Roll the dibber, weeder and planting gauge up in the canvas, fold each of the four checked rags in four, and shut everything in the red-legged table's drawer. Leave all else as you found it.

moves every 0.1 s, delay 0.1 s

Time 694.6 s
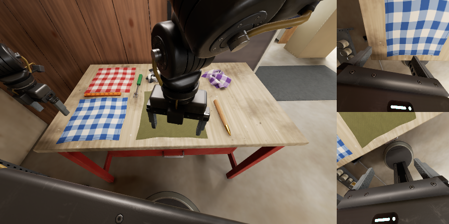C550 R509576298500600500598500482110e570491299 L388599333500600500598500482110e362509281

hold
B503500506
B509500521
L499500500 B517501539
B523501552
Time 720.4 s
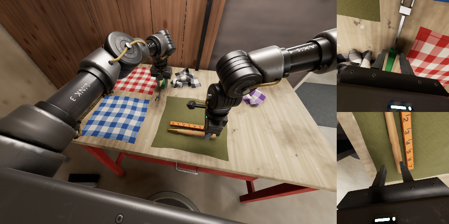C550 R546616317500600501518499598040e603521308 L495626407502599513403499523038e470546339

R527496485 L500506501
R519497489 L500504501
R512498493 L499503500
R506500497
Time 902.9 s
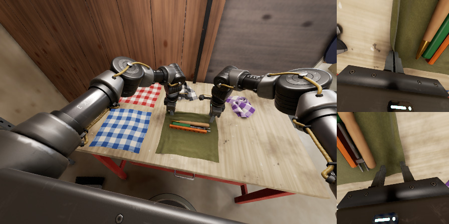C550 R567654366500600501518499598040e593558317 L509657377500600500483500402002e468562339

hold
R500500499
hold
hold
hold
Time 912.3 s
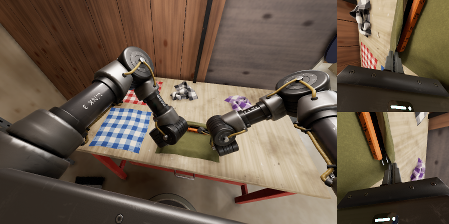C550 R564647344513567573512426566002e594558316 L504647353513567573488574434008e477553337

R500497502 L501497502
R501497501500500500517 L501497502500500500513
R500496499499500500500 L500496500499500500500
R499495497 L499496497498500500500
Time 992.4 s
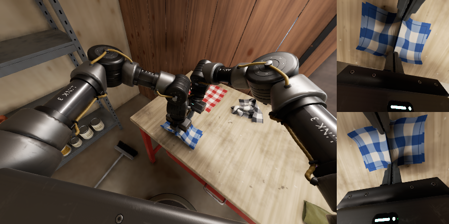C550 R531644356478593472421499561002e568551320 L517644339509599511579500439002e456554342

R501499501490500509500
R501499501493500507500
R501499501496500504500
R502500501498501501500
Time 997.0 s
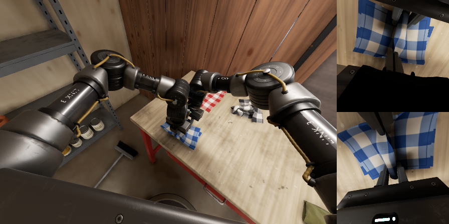C550 R531654354486597483421499561022e572555320 L517649338509599511579500439002e456557342

R500500501500500500490
hold
R499500500
hold
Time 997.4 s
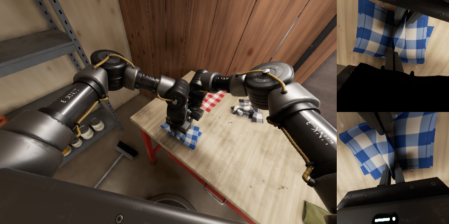C550 R530654354485597483421499561012e571555320 L517649338509599511579500439002e456557342

R500500500500500500496
R500500500
hold
hold
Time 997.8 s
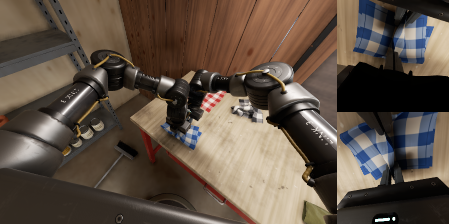C550 R530654354485597483421499561006e571555320 L517649338509599511579500439002e456557342

R500500500500500500495
hold
hold
hold
hold
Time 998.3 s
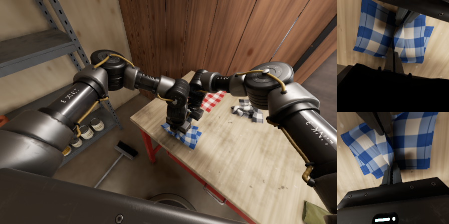C550 R530654354485597483421499561004e571555320 L517649338509599511579500439002e456557342

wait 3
L500499500
R500498500 L500497500
R500495500 L500494500
R500493500501500499500 L500492500
R500491500 L500490500
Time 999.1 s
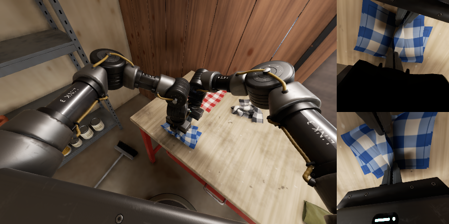C550 R530652354486598483421499561004e571554320 L517646338509599511579500439002e456556342

R500490499 L500488500
R500489500501500500500 L500488500
R500489500 L500488500
R500490500501500499500 L500488500
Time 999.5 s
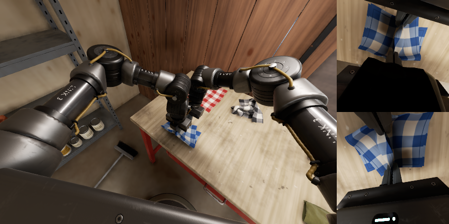C550 R530648354486598484421499561004e573551320 L517642338509599511579500439002e456553342

R500490500 L500488500
R500490500 L499489500
R500492499 L500490500e500489500
R500495499 L500493499e500488500
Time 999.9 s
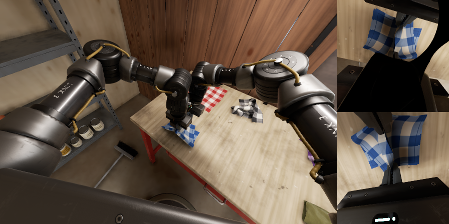C550 R530645354487598485421499561004e574548320 L517637339509599511579500439002e456549342

R500496500 L500496499e503489499
R500498500501500499500
hold
R499500500500500500500 L500500500
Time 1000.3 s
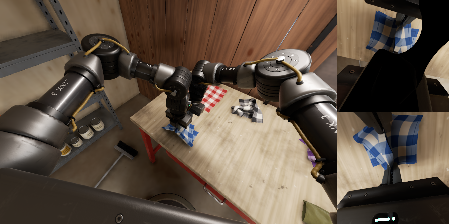C550 R530644354488598486421499561004e574547320 L517637338509599511579500439002e456547342

hold
R500500500
hold
R500498500 L500498499
R500496500 L500496499
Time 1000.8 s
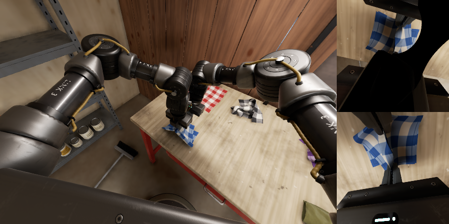C550 R530644354488598485421499561004e573547320 L517637338509599511579500439002e456547342

R501492499500501500500 L501492499500501500500
R502489498 L501489499
R502486498500502500500 L501485499500502500500
R502484498 L501484499e501482498
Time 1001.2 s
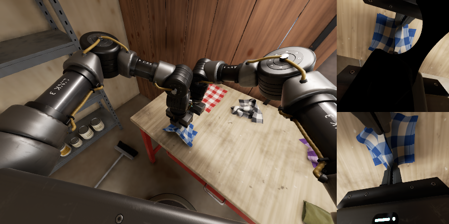C550 R531640354488598486421499562004e575544319 L517633338509599511578500438002e456544342

R502483498500503499500 L501483498500503500500e504475496
R503483497500504499500 L502484497500504500500e503477496
R506485493499507499500 L504485497500507500500
R508488491500509500500 L505488496499509500500
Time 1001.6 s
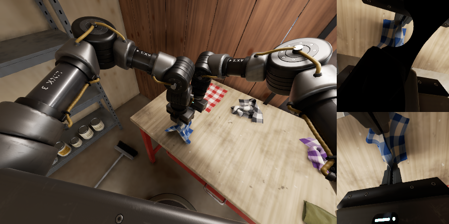C550 R532633353488598486425500566004e579539319 L518626337509599511575500434002e457535341

R511491487500512500500 L506490495499513501500
R513492485500515500500 L507492494500515501500
R514493483500517500500 L508493493500517500500
R514493483500517500500 L508493493500517500500
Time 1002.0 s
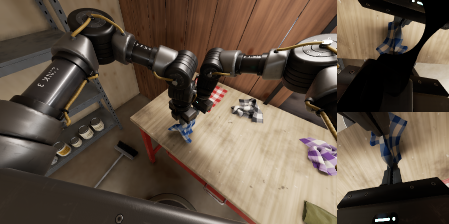C550 R536629347486598489438500579004e591538316 L521622335510599508562500421002e458532340

R514494482500517500500e529497491 L508493493500517500500
R513493483500517500500 L508493493500517500500
R514494483499517500500 L508494493500517500500
R513494483499517501500 L508494494500517499500
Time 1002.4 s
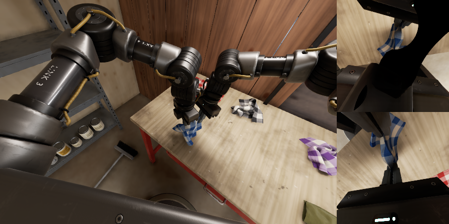C550 R542626340483598493459499591004e603537312 L524619332512599505541500409002e460530339

R512495485499516501500 L507494495500515499500
R511495487500513500500 L506495495500513500500
R508496490500509500500 L504496496500510500500
R505497494500506500500 L503498498500506500500
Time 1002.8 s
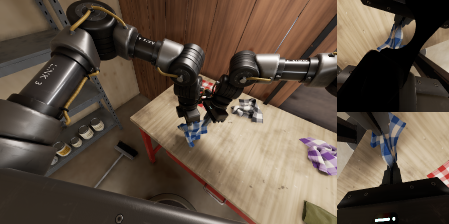C550 R547624335482598496479500598004e611538309 L527617330513599503521500402002e461528339

R502499497 L501499499500503499500
hold
R499500500500501500500
hold
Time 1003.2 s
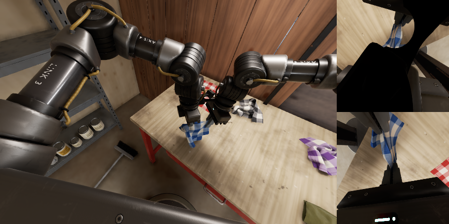C550 R548624333481598497482500598004e612538308 L527617330514599502517500401002e461528339

hold
hold
hold
R500500500
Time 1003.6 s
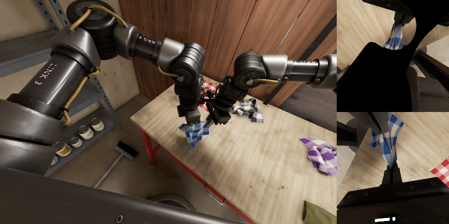C550 R548624333481598497483500599004e612538308 L527617330514599502517500401002e461528339

hold
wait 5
B500500498
B500500487
B500500469
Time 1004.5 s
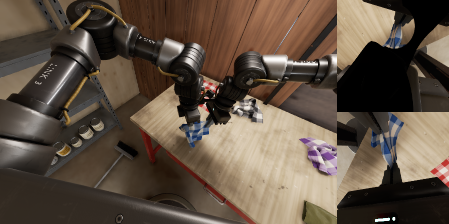C550 R548624333481598497483500599004e613538307 L527617330514599502517500401002e462528339

R502500499 L502499499 B500500452
B500500442
L503500499 B500500442
B500500449
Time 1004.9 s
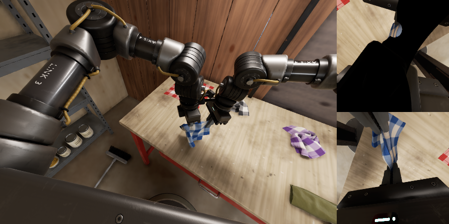C550 R548624333481598497483500599004e614538305 L528616330514599502517500401002e463528339

B500500463
B500500481
hold
R498500501 L498500501
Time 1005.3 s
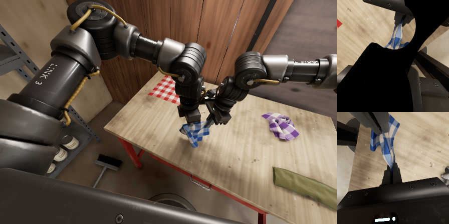C550 R548624333481598497483500599004e612538308 L528617330514599502517500401002e461528339

hold
hold
hold
hold
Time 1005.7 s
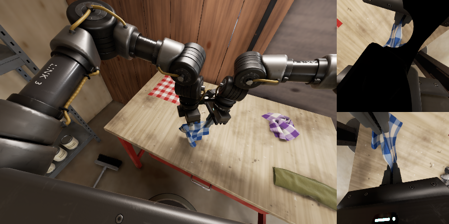C550 R548624333481598497483500599004e612538308 L527617330514599502517500401002e461528339

hold
hold
hold
hold
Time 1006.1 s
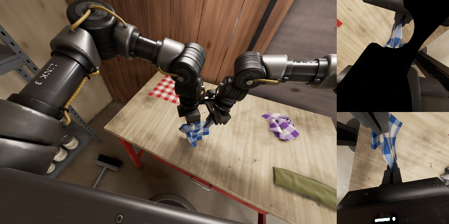C550 R548624333481598497483500599004e613538308 L527617330514599502517500401002e461528339

hold
hold
hold
R498500497500501500500 L498500498500501500500
R497500492500503500500 L497500494500503500500
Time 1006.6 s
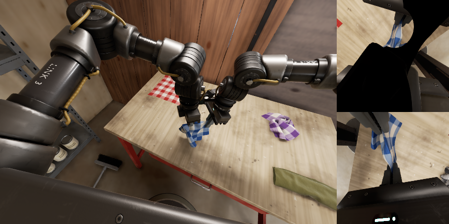C550 R548624333481598497483500599004e612538308 L527617330514599502517500401002e460528339

R494501485500506500500 L494501489500506500500
R491502479500508500500 L491502484500508500500
R488503473500510500500 L488502480500510500500
R487502470500511500500 L487502478500511501500
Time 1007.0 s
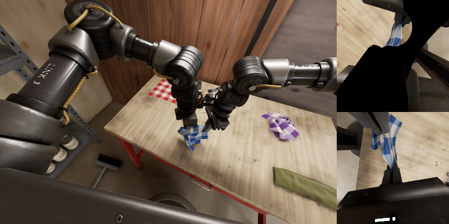C550 R544625325481598499494500600004e613539308 L524617324515599501506500400002e458529339

R486502468499512500500 L486503476500512501500
R487503467499512500500 L486503476500512501500
R486504467499512500500e489500506 L486503476499512500500
R486503468498511501500 L487503477498512501500
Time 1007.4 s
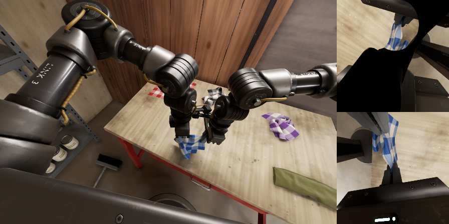C550 R539626312481598502511500599004e610540310 L518618314514599498489500401002e457529340

R486504469497510501500 L487504477497511501500e500500500
R487504470496509502500 L488505478496510502500
R487506471494508502500 L489506478495509502500
R487506472493508503500 L490507479493508503500
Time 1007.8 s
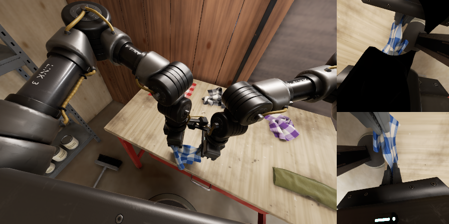C550 R533628299479598499524506597003e604543313 L513621305511599492475495403002e457530340

R486506473493507503500 L489506479493508503500
R487506473493507503500 L489506479493508503500
R487506472493507502500 L489506478493508502500
R487506472493506502500 L490507479492508502500
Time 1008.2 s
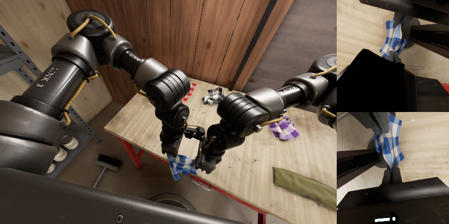C550 R528631288475597492533516593003e600548315 L509623296506598481465484408002e457534341

R488508474493506502500 L490508480493507502500
R489510477493505502500 L491510483494506502500
R491513481494504502500 L492513484494505501500
R493516484496502501500 L494516487495503501500
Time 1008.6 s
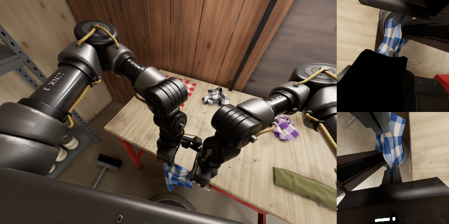C550 R523635278472595485539526588003e595556316 L505628289501596471457475413002e457540342

R495519489497501501500 L495519490497501501500
R496520493 L496520493
R499521497 L499520497e504514500
R500520500 L501520501
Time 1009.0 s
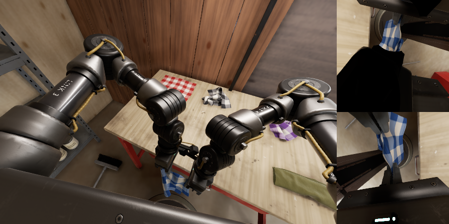C550 R522643275471594483539528587003e594565315 L504636285500595469456472414002e458548342

R502519502 L502519504
R502516505 L502516505
R504511508e509506496 L503512508
R505506510e512500497 L505507511
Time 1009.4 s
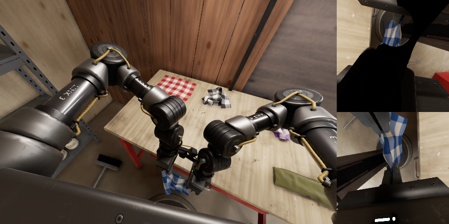C550 R522649277471594483540528587003e597571313 L505642288500595469457472414002e458553342

R506502513499500501500e513497495 L506502512499501500500
R507500514 L507499514
R507498514 L507498515499500501500
R507497514499500500500 L507498514
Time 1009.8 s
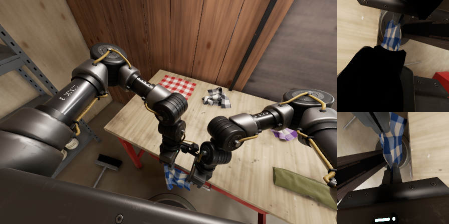C550 R525650282470594482539529587003e603570312 L507643293499595468456471415002e458552342

R507497515498500501500 L507498514499500501500
R507497515498500501500 L507498515498500501500
R507497514498500501500 L508497515497500501500
R507497514498500501500 L508497514
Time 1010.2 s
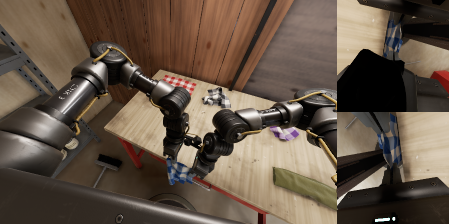C550 R528649288469593479539532587003e608568310 L510642299498594465457468416002e458551342

R506498514497500501500 L507498514498501501500
R506498513497500501500 L506498514498500501500
R505498511498500501500 L506498512498500501500
R505498510498500501500 L505498510498500501500
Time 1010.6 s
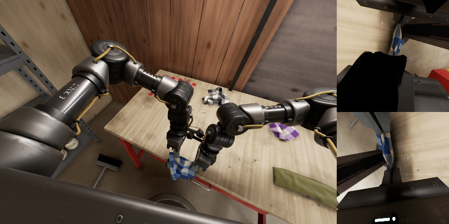C550 R531648294468592476538536585003e611566308 L513641305497593462457465417002e460550342

R504498507 L504498507
R502499505499500501500 L503499505499500501500
hold
R500500501
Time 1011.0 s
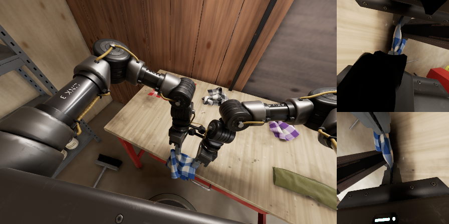C550 R532647296467591475537537585003e613566308 L514641307496592461457463418002e462550341

hold
hold
hold
hold
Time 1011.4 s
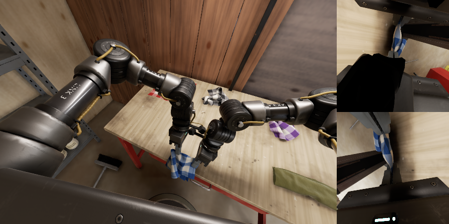C550 R532647296467591475537537585003e613566308 L514641307496592461457463418002e462550341

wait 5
L500500501
R501500502 L501501503499500500500
R502501504499500500500 L502503505
R502502505498500501500 L504504507498500500500
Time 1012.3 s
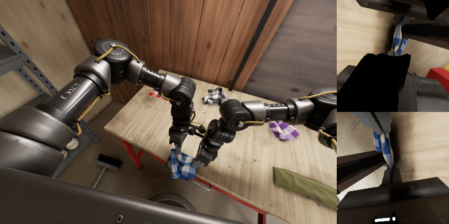C550 R532647297467591475537537585003e613566308 L515641308496592460457462418002e462550341

R503502506498500501500 L505504509498500501500
R504502507498500501500 L505505510
R504502508498500501500 L505506510499501501500
R503503508 L505506510498501501500
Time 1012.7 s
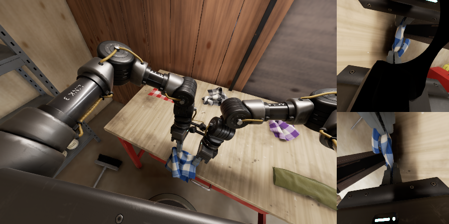C550 R533648299466590472537540584003e614566307 L517643312495591458458460419002e465551340

R502504506499500501500 L505507509
R502505505 L504508508
R502505504499500500500 L504509506
R502505504 L503510505
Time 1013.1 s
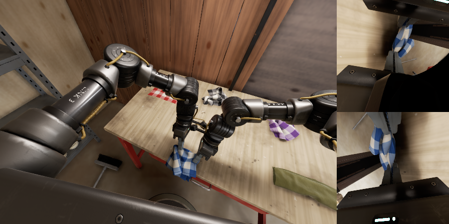C550 R534650302465589471536542583003e614567307 L518646315494590457457458420002e468553339

R501505503 L503510505
R501505503 L502510505
R501504503 L502509504
R501504503 L502508503
